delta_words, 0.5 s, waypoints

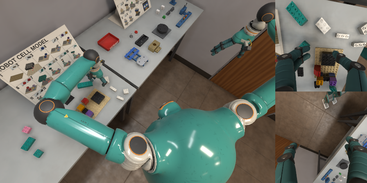R 541 531 511, 0 100 1, -100 0 8, 126, tips 0 -75 146, 12 74 147, -12 74 147. L -152 783 436, 0 100 1, 86 0 -50, 59, tips 0 39 145, 12 -37 146, -12 -37 146. Base. Camera 875, 11 89 44, 99 -12 0

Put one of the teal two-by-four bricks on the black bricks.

R away 1 L left 10 down 27 away 106 ccw 31 open 1t500500500i500500500m500500500 B500500500
